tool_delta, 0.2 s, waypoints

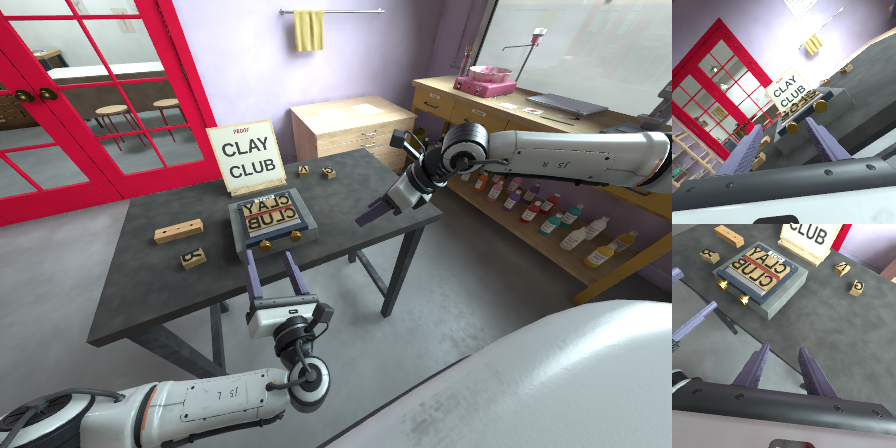R 79 372 419, -47 82 33, 57 0 82, 54. L -151 406 307, -43 -1 90, 77 53 37, 79. Base. Camera 494, 0 70 72, 100 0 0

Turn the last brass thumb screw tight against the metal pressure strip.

done
